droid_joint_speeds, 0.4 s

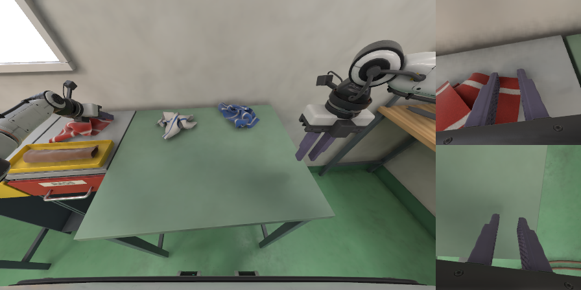R joints 107 59 -101 112 -81 90 53, 420 -269 962, 0 0 -100, -2 -100 0, 29. L joints 72 43 -68 29 89 -42 -20, 734 550 870, 68 3 -73, 5 -100 0, 29. Torso joints 347. Base. Head 0 48. Camera 149 0 1314, 67 0 -74, 0 -100 0

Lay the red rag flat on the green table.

[0.00, -0.01, 0.00, -0.01, 0.00, 0.00, 0.00, 0.77, -0.01, -0.05, 0.03, -0.09, 0.03, 0.01, -0.08, 0.77, 0.000, 0.000, 0.000, 0.000, 0.00, 0.00]
